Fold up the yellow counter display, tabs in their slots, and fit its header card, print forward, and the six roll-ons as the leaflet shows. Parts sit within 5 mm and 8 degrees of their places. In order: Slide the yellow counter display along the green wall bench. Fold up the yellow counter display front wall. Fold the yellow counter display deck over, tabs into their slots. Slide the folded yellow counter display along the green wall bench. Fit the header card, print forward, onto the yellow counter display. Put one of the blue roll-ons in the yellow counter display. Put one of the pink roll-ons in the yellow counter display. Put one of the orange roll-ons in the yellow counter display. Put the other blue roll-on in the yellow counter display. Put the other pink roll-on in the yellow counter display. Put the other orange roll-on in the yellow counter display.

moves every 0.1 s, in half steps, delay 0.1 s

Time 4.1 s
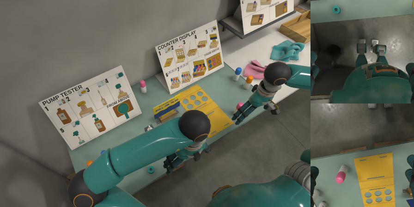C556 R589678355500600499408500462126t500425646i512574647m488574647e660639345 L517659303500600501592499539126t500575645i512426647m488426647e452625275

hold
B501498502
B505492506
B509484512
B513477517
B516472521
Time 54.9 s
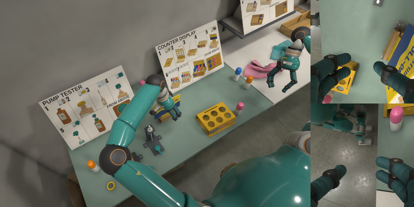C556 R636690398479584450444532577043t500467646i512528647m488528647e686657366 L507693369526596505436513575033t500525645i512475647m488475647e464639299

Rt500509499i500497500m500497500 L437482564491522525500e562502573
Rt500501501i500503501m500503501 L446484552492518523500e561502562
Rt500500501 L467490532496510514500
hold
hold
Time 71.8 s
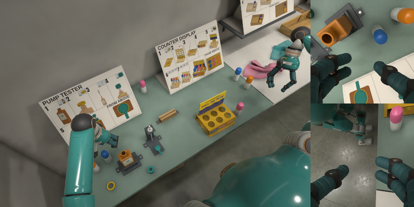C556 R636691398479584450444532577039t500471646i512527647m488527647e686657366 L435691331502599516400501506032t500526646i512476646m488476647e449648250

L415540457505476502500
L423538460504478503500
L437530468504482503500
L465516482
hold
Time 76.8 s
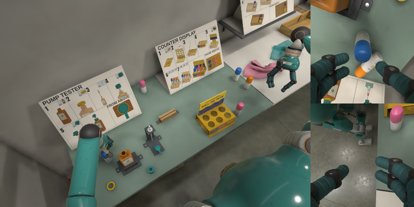C556 R636691398479584450444532577039t500471646i512527647m488527647e686657366 L426708330484598513434500424039t500529646i512473646m488473647e448651249

L501530497
hold
hold
hold
Lt500495500i500504500m500505500
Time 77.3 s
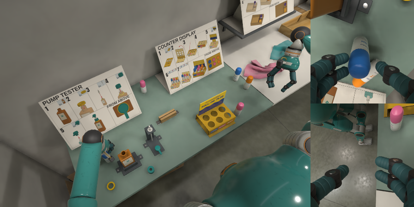C556 R636691398479584450444532577039t500471646i512527647m488527647e686657366 L425715330484598514434500425039t500529646i512473646m488473647e447652248

Lt500494500i500505500m500506500
Lt500494500m500506500
Lt500494500i500505500m500505500
Li500505500
Lt500496499i500502500m500503499
Lt500491496i500506498m500508497
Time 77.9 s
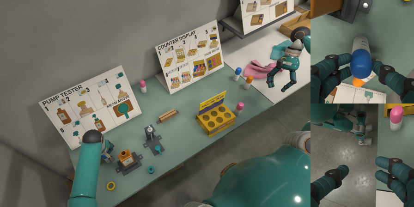C556 R636691398479584450444532577039t500471646i512527647m488527647e686657366 L425715330484598514434500425027t500522646i512477647m488479647e447652248

Lt500487495i500509497m500511496
Lt500489496m500509497
Lt500488496i500509497m500510497
Lt500490497i500508498m500509498
hold
L501494502e503492501
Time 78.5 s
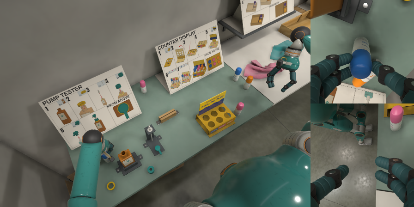C556 R636691398479584450444532577039t500471646i512527647m488527647e686657366 L425715330484598514434500425025t500521645i512478647m488480647e447652248

L502466504t500492497i500507498m500507498e505486502
L506434503i500506498
L519412506500502500500
L529402512500506500500t500491497i500507498
L535400515500506500500t500489497i500508498m500509497
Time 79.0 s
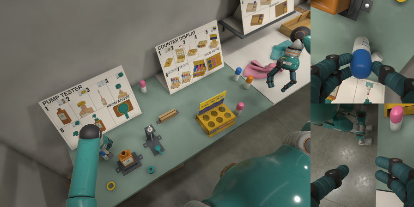C556 R636690398479584450444532577039t500471646i512527647m488527647e686657366 L427703330484598514434500425025t500521645i512478647m488480647e448649249

L535402515500506500500t500488496i500509497m500510497
L537402514498506501500
L537402514498506501500
L536402517500506500500
L539404517499506498500
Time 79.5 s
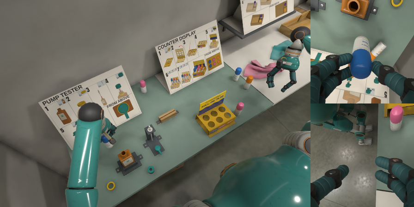C556 R636691398479584450444532577039t500471646i512527647m488527647e686657366 L436678334485598515430500429025t500521645i512478646m488480647e451642255

L554416520500506500500
L571436525500506500500
L585464531500506500500e522464536
L597486536500506500500e523468533
L600498537500506500500e522474536
